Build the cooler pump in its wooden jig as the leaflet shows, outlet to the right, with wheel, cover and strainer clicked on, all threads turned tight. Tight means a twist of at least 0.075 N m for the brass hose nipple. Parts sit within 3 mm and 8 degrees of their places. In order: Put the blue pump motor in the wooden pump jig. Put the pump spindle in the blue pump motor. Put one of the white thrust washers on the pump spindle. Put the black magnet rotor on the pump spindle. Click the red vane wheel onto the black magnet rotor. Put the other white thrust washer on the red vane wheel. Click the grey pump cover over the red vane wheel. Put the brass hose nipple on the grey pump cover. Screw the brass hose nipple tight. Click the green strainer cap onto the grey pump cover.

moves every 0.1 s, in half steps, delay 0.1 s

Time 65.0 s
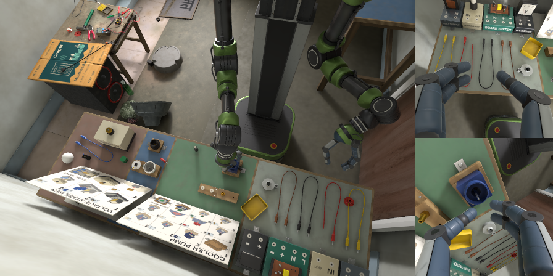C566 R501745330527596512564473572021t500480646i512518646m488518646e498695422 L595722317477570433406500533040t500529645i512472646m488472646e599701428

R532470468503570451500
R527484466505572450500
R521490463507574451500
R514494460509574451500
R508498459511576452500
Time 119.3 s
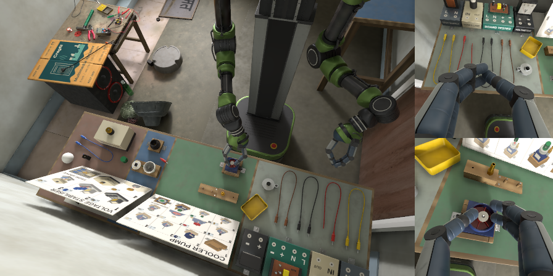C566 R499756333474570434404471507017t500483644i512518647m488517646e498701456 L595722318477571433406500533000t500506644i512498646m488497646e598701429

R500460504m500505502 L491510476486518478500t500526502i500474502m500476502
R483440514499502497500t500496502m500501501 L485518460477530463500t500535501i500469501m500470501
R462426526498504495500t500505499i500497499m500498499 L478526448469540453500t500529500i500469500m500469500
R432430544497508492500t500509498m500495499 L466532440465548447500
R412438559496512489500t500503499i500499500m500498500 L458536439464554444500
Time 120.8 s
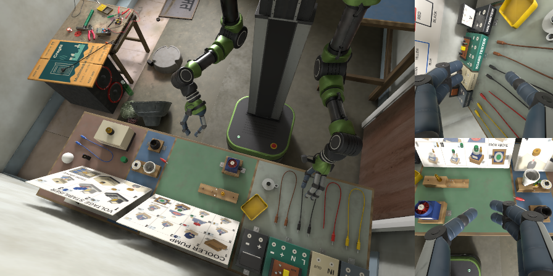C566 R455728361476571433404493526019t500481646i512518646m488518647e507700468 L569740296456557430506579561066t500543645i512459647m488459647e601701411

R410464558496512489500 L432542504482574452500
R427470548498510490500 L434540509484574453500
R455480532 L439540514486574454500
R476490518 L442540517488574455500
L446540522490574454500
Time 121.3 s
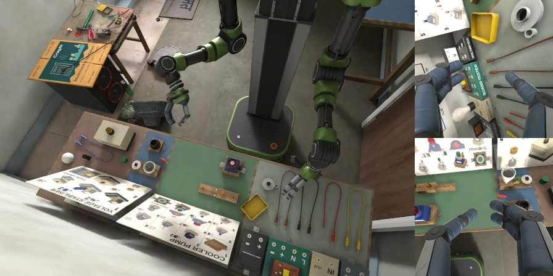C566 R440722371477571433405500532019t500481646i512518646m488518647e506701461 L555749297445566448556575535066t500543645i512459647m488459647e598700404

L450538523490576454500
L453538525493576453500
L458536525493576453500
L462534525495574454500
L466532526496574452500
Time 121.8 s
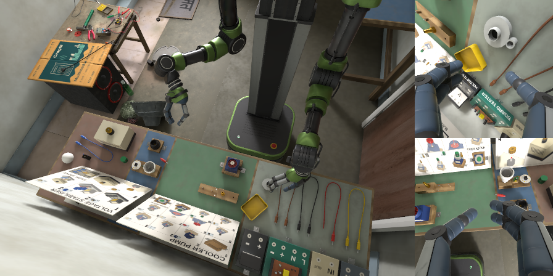C566 R439722371477571433406500533019t500481646i512518646m488518647e506701461 L546757302447581473585553494066t500543645i512459647m488459647e594699399

L470530526496572452500
L475528526498572451500
L478526525499572449500
L481524522499572449500
L485522519499570449500
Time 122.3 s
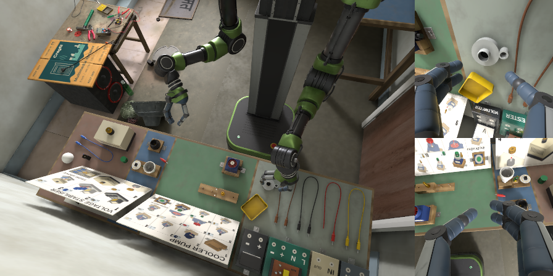C566 R439722371477571433406500533019t500481646i512518646m488518647e506701461 L541763307468595493584524451066t500543645i512459647m488459647e588697395

L488518517500566452500
L492512514500556456500
L493508510501546465500
L497506507499530478500
hold
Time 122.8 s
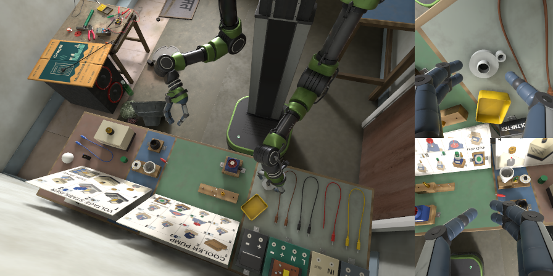C566 R439722371477571433406500533019t500481646i512518646m488518647e506701461 L539767310497600500561502421066t500543645i512459647m488459647e582695392

hold
hold
hold
L502516501
L503532499501498498500
L503542499
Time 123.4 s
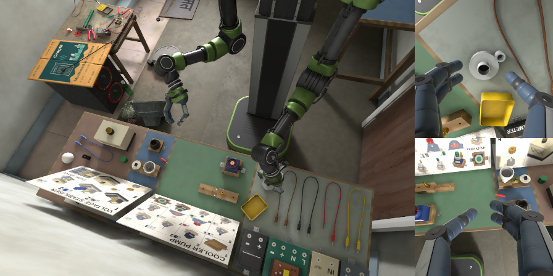C566 R439722371477571433406500533019t500481646i512518646m488518647e506701461 L539767310500600500558500418066t500543645i512459647m488459647e581695392

L503540499
L502528501
hold
hold
Lt500496500i500504500m500504500
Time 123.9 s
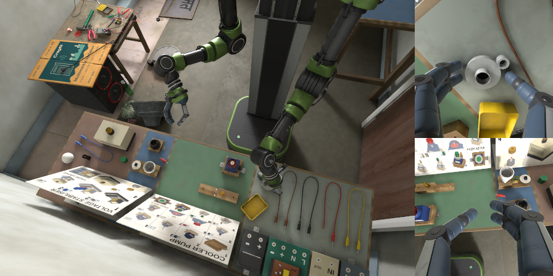C566 R439722371477571433406500533019t500481646i512518646m488518647e506701461 L539774310501600500559500419066t500543645i512459647m488459647e579694390

Lt500495500i500505500m500505500
Lt500495500i500505500
Lt500495500i500505500m500505500
Lt500495500i500505500m500505500
Lt500495500i500505500m500506500
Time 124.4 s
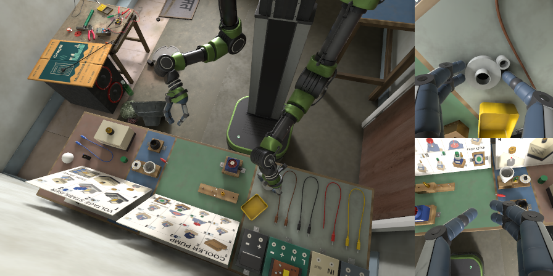C566 R439722371477571433406500533019t500481646i512518646m488518647e506701461 L539774310501600500558500419056t500537645i512464647m488464647e579694390

Lt500495500i500506500m500506500
Lt500498499i500502499m500502499
Lt500492499i500505499m500505499
Lt500487497i500509498m500509498
Lt500486497i500510498m500510498
Lt500486497i500511498m500512498
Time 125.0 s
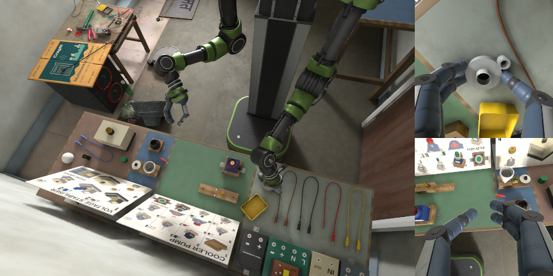C566 R439722371477571433406500533019t500481646i512518646m488518647e506701461 L539774310501600500559500419049t500534645i512468647m488467647e579694390

hold
hold
L499478502i500511498
L493458501498498504500
L477440503500482515500
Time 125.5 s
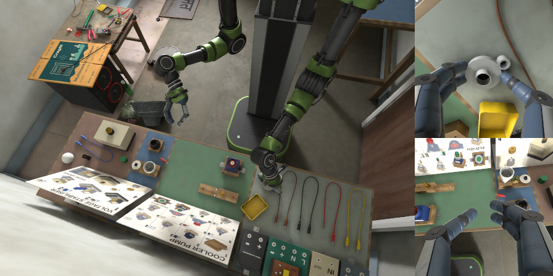C566 R439722371477571433406500533019t500481646i512518646m488518647e506701461 L539773310501600500559500419048t500533645i512468647m488467647e579694390

L458434505499464530500
L441438504500448544500
L432444504500438548500
L428450500501432551500
L428456500504430550500
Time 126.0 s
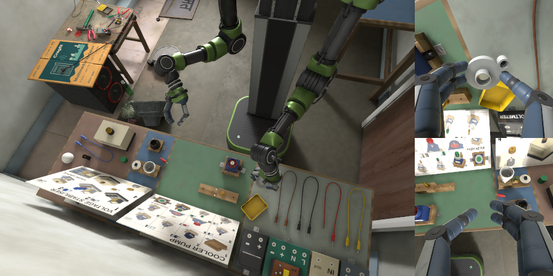C566 R439722371477571433406500533019t500481646i512518646m488518647e506701461 L529762310479598496577514438048t500533645i512468647m488467647e580694391

L431462497504428548500
L434466494507426547500
L442470493509426544500
L447470491512424541500
L453472492514424537500
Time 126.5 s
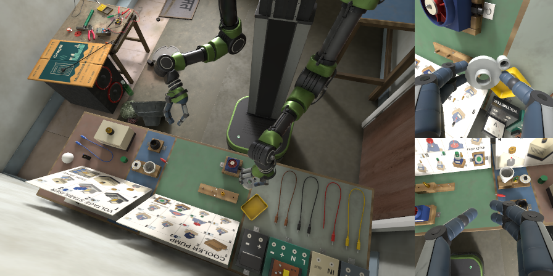C566 R439722371477571433406500533019t500481646i512518646m488518647e506701461 L515755309454587482588543480048t500533645i512468647m488467647e579694390

L459474492515422535500
L468478494518422532500
L471478496519420531500
L477480498522420528500
L479480502524420524500
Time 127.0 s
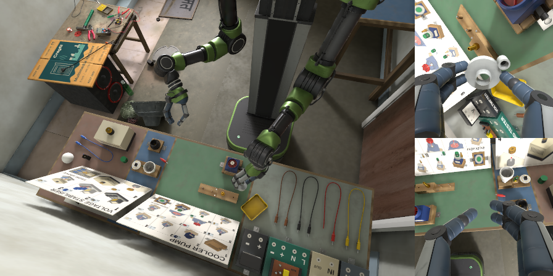C566 R439722371477571433406500533019t500481646i512518646m488518647e506701461 L507750307449579465573561530048t500533645i512468647m488467647e577693389

L484482506528420521500
L489484510531422519500
L494488517535422516500
L496490523536422512500
L500490529538422509500
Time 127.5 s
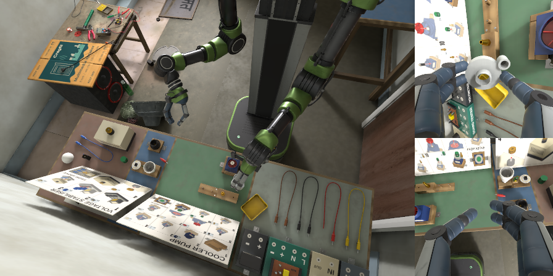C566 R439722371477571433406500533019t500481646i512518646m488518647e506701461 L504747308461580455537558573048t500533645i512468647m488467647e575692387

L501490536541424506500
L502492545543426502500
L503494552547426499500
L505498562549428494500
L503502570552430491500
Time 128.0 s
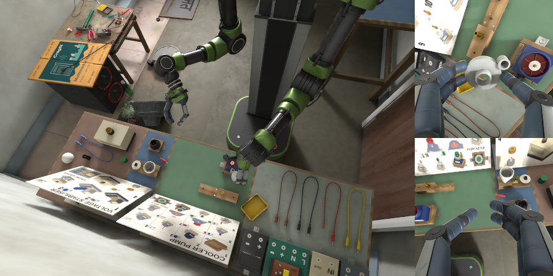C566 R439722371477571433406500533019t500481646i512518646m488518647e506701461 L505746316480591464492535593048t500533645i512468647m488467647e573690386

L504510574553436489500
L502518573552440487500
L504520563546450486500
L504518550538460489500
L503512532526474492500
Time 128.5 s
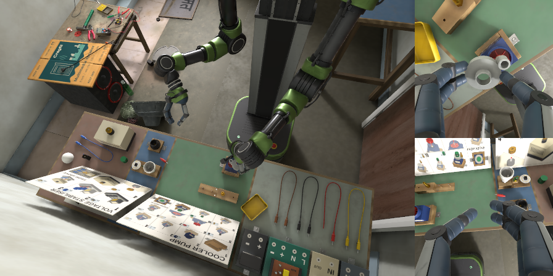C566 R439722371477571433406500533019t500481646i512518646m488518647e506701461 L505749330498600492455506589048t500533645i512468647m488467647e571689384

hold
hold
L503500503
hold
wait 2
L488500501
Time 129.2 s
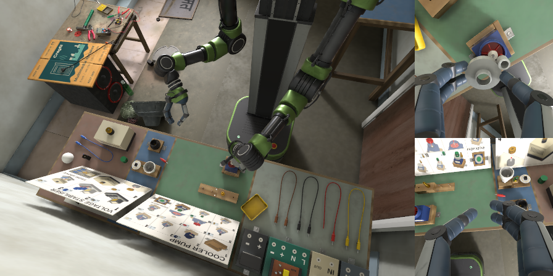C566 R439722371477571433406500533019t500481646i512518646m488518647e506701461 L506751333501600500447500585048t500533645i512468647m488467647e571688383

L475502502501502498500
L462508500502502496500
L461514500503502497500
L470520499
L482524501
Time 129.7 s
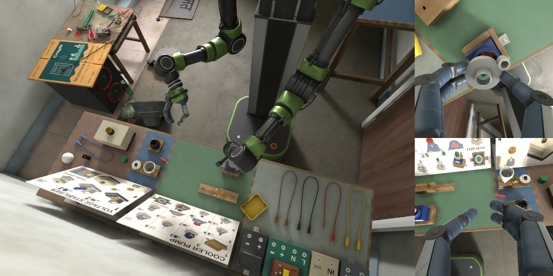C566 R439722371477571433406500533019t500481646i512518646m488518647e506701461 L500752333502600502448500586048t500533645i512468647m488467647e567685380

L495522502
L499518502
L502514501
L502512501
L502508501
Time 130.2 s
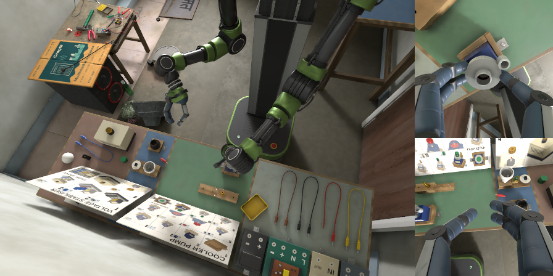C566 R439722371477571433406500533019t500481646i512518646m488518647e506701461 L498756333502600502448499586048t500533645i512468647m488467647e564683378

hold
hold
hold
hold
hold
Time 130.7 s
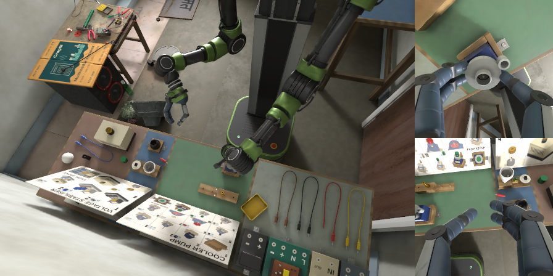C566 R439722371477571433406500533019t500481646i512518646m488518647e506701461 L498757333502600502448499586048t500533645i512468647m488467647e564683378

L504498502
hold
hold
hold
L504502502t500484496i500514497m500514497
L504508502t500475492i500521494m500522494
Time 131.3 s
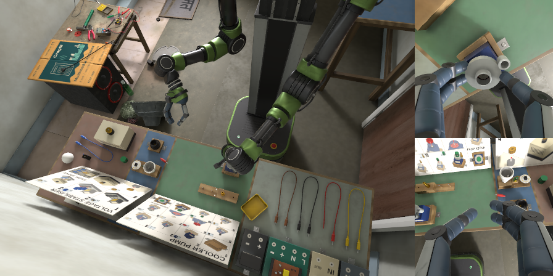C566 R439722371477571433406500533019t500481646i512518646m488518647e506701461 L498757333502600502448499586048t500533645i512468647m488467647e564683378

L504512502t500471490i500524493m500525493
L502516501t500470490i500524493m500525493
L502518501i500524493
L504522502
L504528502
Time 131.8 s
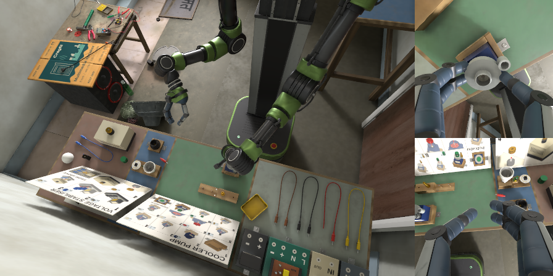C566 R439722372477571433406500533019t500481646i512518646m488518647e506701461 L498759333502600502448499586047t500532645i512469646m488468646e564683378

L504532502
hold
hold
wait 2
L505516504
L505508504
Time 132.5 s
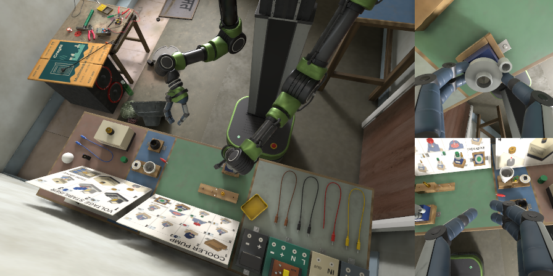C566 R439722372477571433406500533019t500481646i512518646m488518647e506701461 L498760332502600501448500585046t500533645i512470645m488469646e563682377

L505500504
L505494504
L503488503
L503486503
L503484503
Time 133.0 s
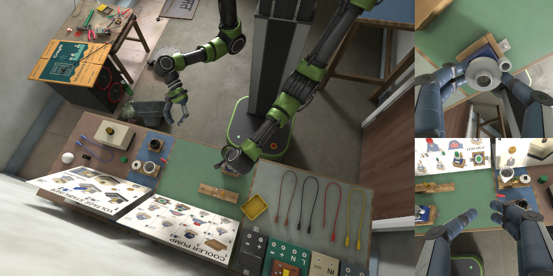C566 R439722371477571433406500533019t500481646i512518646m488518647e506701461 L498759333502600502448500585047t500533645i512470646m488468646e564683378

hold
hold
hold
hold
L502500501
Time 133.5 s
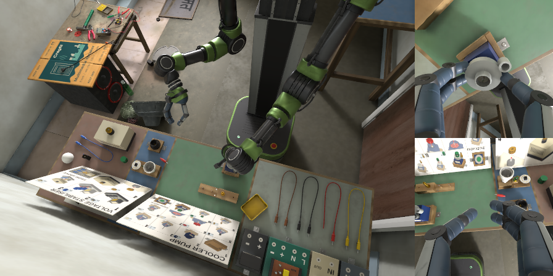C566 R439722371477571433406500533019t500481646i512518646m488518647e506701461 L499758333502600502448499586047t500532645i512469646m488468646e564683379

L502504501
L502506501
L502506501t500477493i500518495m500519495
Lt500492498i500506499m500507499
Lt500501500i500499500m500499500
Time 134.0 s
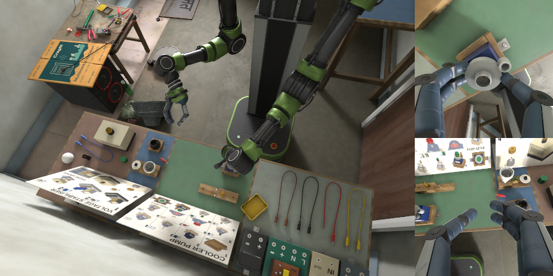C566 R439722371477571433406500533019t500481646i512518646m488518647e506701461 L499759333502600502448499586047t500532645i512469646m488468646e564683378

Lt500502500i500498500m500498500
Lt500503500i500497500m500497500
L504500502t500503500i500496500m500496500
Lt500507500i500492500m500493500
hold
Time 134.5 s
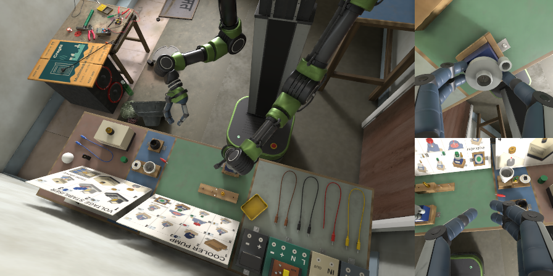C566 R439722371477571433406500533019t500481646i512518646m488518647e506701461 L498759333502600502448499586054t500537645i512466646m488465646e564683378

hold
Lt500501500
R503500499500502500500 L502496501t500500501
R512504488503506497500 L502478501
R522512471508514493500 L506456501
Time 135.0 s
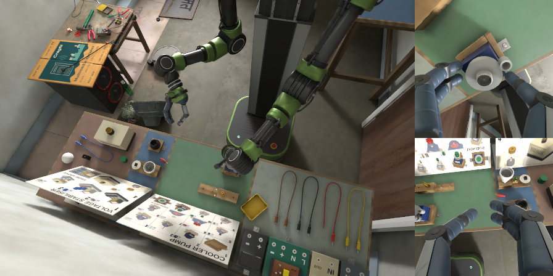C566 R439722371477571433406500533019t500481646i512518646m488518647e506701461 L499759333502600502448499586066t500542645i512459646m488459646e564683378

R537524447510522487500 L528436497494496504500
R551534427515528482500 L555426494490490508500t500496500i500504501m500504501
R561540414516532479500 L591432489483484512500t500488500i500512501m500512501
R567542407519534478500 L619442486479478517500t500488500m500512500
R567544405519536478500 L635454484476474520500t500496499i500503499m500503499
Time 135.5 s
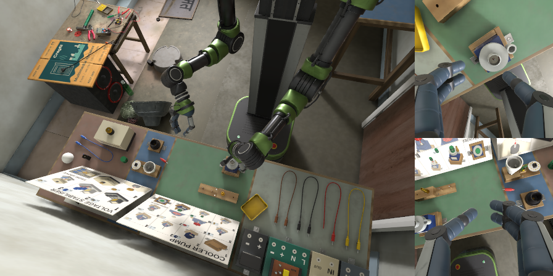C566 R446728360474579444412506548019t500481646i512518646m488518647e504701462 L507748331498600496444502583053t500536646i512466647m488465647e571689384

R566546405519538478500 L642458483473472521500t500486497i500511498m500511498
R566546405519538478500 L642460483473472521500t500495499i500504499m500504499
R564544404517538477500 L643460482473474521500t500486497i500512498m500512498
R563544406518536475500 L641460481473474521500t500504502i500498501m500498501
R563544406518536475500 L641460481473472521500m500497501
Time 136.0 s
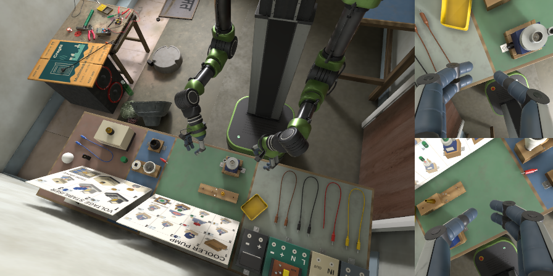C566 R459737341475589462429510569019t500481646i512518646m488518647e497701454 L533740327486596478430506571028t500522643i512477645m488477645e591699400

R563544406520536476500 L640460483473472521500t500507502
R563544406519536478500 L640460483473472521500
R563544406519536478500 L640460483471472520500t500501500
R563544406519536478500 L640462483472472518500
R561544405519538478500 L640462483472472518500
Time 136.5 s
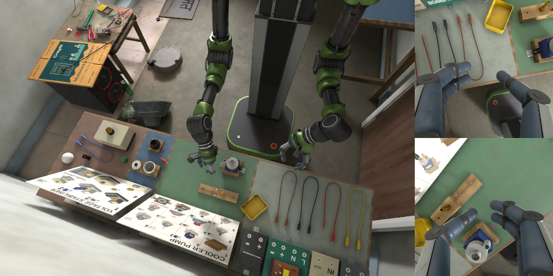C566 R470747323483596480449509586019t500481646i512518646m488518647e492699435 L560732322478588458417506555039t500529646i512472647m488472646e601701417

R561544405517538477500 L637462484474472519500
R560544407517536477500 L633462484474474519500
R558542412516534479500 L626464483476476518500
R548534428515528482500 L610468486477478516500
R538526445511524485500 L588476490481482513500
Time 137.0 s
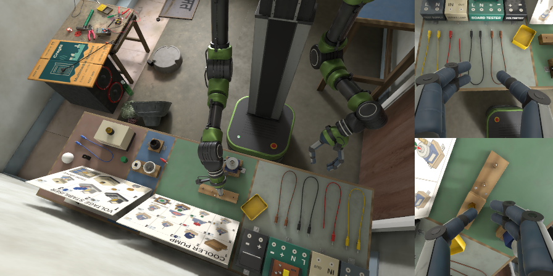C566 R482756305495600496473503596019t500481646i512518646m488518647e491690412 L586724318476576440408502540039t500529646i512472647m488472646e601701427

R524514467 L557484495
R511506485502508495500 L529490498494492504500
L510494502497496501500
hold
hold
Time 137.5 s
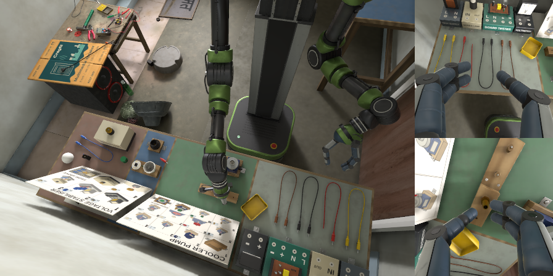C566 R486759299500600500481500598019t500481646i512518646m488518647e492683400 L595722317477571433406500533039t500529646i512472647m488472646e599701428

hold
hold
hold
L499500502
L497500501
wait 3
R499510502
R497522501500498500500
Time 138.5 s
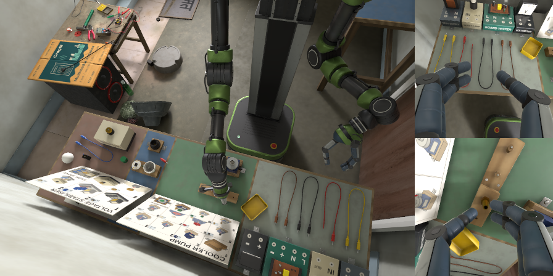C566 R486759299500600500481500598019t500481646i512518646m488518647e492683400 L595722317477571433406500533039t500529646i512472647m488472646e599701429

R497536501
R497542503
R499538502
R498532504
hold
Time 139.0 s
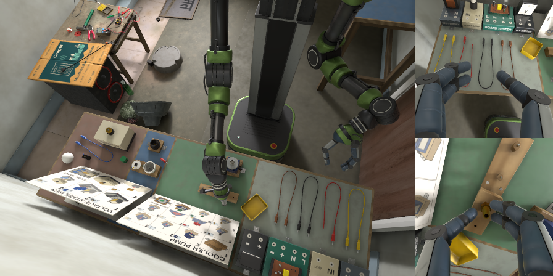C566 R486766299500600500480500598019t500481646i512518646m488518647e491681398 L595722317477571433406500533039t500529646i512472647m488472646e599701429

hold
R499502502
Rt500505500i500497501m500495500
Rt500506500i500496501m500494500
Ri500496500m500494499
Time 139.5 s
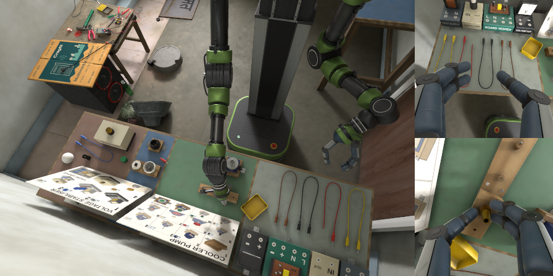C566 R486768299500600500480500598016t500483646i512517647m488516647e491680396 L595722317477571433406500533039t500529646i512472647m488472646e599701429

Rt500506500i500494500m500498500
Rt500501500i500494500
hold
Ri500493499
Ri500492499
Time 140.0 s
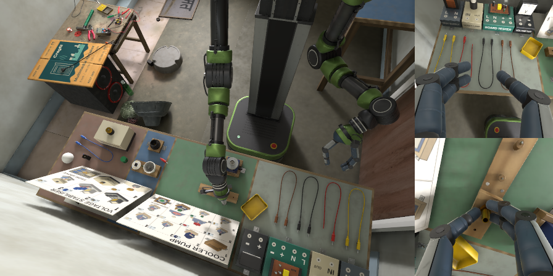C566 R486768299500600500480500598009t500486646i512512648m488514647e491680396 L595722317477571433406500533039t500529646i512472647m488472646e599701429

Rt500504498i500497498m500496498
Rt500508497i500496498m500494498
Rt500511496i500494497m500492497
Rt500509497m500494498
Rt500507497i500495497m500495498
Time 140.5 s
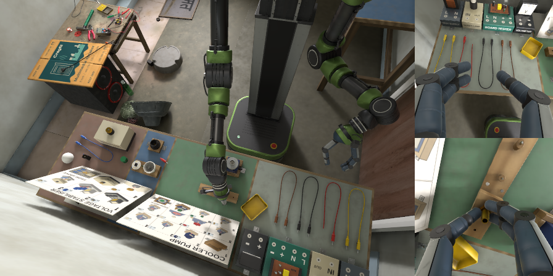C566 R486768299500600500480500598006t500488645i512510647m488512647e491680396 L595722317477571433406500533039t500529646i512472647m488472646e599701429

hold
hold
R499480502t500506498i500494498
R499462502
R499444502
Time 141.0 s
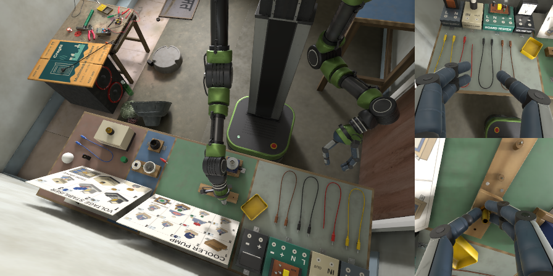C566 R486767299500600500480500598006t500488645i512510647m488513647e491680397 L595722317477571433406500533039t500529646i512472647m488472646e599701429

R500442504
R500456504
hold
hold
L499498502
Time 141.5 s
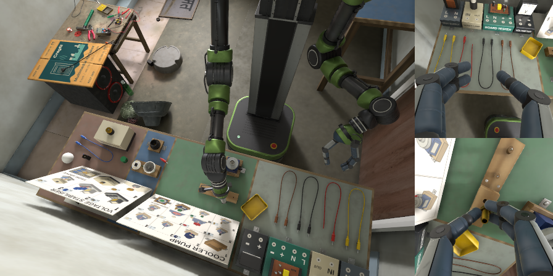C566 R486759299500600500480500598006t500488646i512510647m488512647e492683400 L595722317477571433406500533039t500529646i512472647m488472646e599701429

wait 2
R499496502
R501488503e499488497 L500490504e501492498
R499474502e499474497 L500474504e501476498
R501454503e499458497 L499454502e502460496
R500438504e500448500 L499436502e502448495
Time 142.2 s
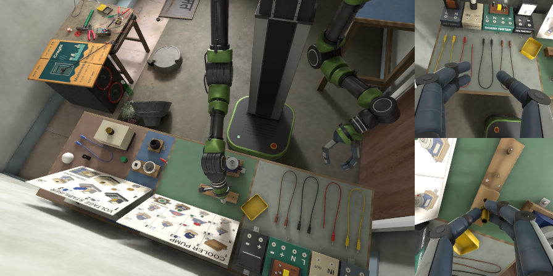C566 R486757299500600500480500598006t500488646i512510647m488512647e492682400 L595721317477571433406500533039t500529646i512472647m488472646e599700429

R500430504e500442500 L499430502e502444495
R498432504e498440499 L501432503e502442496
R499436502e499438497 L501438503e502442496
R499440502e500438496 L499440502e501442498
R499440502e500438496 L499442502e501442498
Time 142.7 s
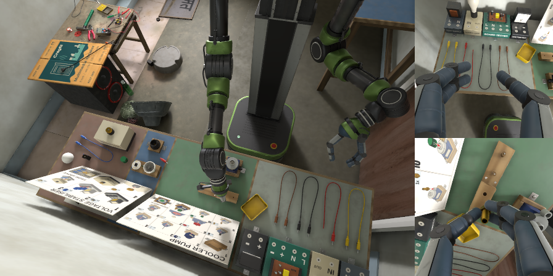C566 R486745299500600500480500598006t500488646i512510647m488512647e492672401 L595708317477571433406500533039t500529646i512472647m488472646e599689428

R499448502e499436493 L498450504e500442500
R499464502e499448493 L500466504e499452502
L500482504
hold
L499496502
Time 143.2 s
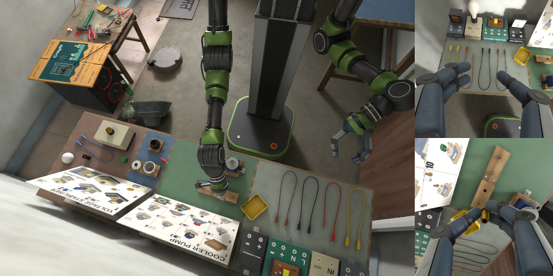C566 R486737299500600500480500598006t500488646i512510647m488512647e492661400 L595700317477571433406500533039t500529646i512472647m488472646e599679429

hold
hold
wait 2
B503495501
B508483502
B516468503
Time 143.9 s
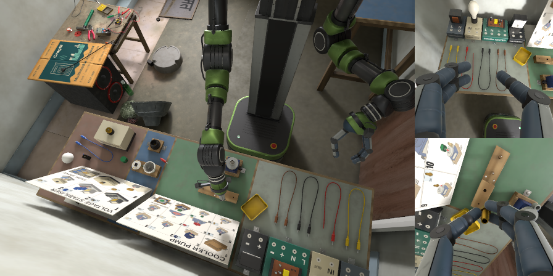C566 R486737299500600500480500598006t500488646i512510647m488512647e491661400 L595700317477571433405500533039t500529646i512472647m488472646e598679429

B521457505
B525451506
B524451505
B521457504
R512494503500500500500 B515470503
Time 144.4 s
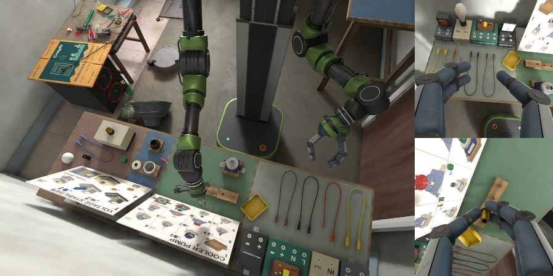C566 R463737295500600500478500598006t500488646i512510647m488512647e468661396 L572700314478571433405500531039t500529646i512472647m488472646e575679427

B508485502
hold
hold
hold
hold
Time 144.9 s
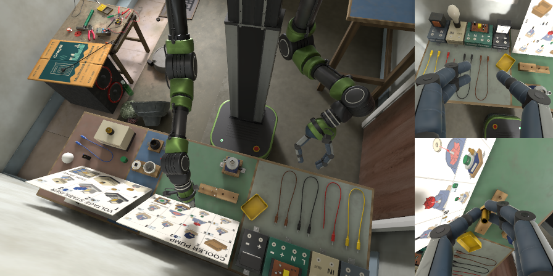C566 R457736293500600500478500597006t500488646i512510647m488512647e460661395 L566700313478571432405500530039t500529646i512472647m488472646e566679425

hold
hold
hold
hold
hold
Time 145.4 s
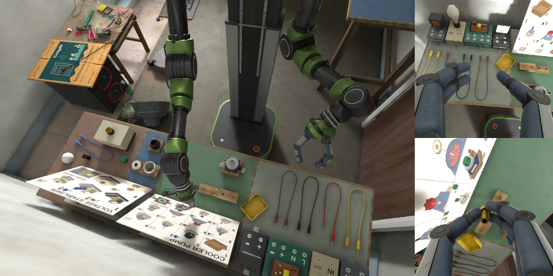C566 R456737293501600500478500598006t500488646i512510647m488512647e460661394 L564700313479571433405500531039t500529646i512472647m488472646e567679425

hold
hold
hold
Rt500507497i500495498
R497500503500496504500
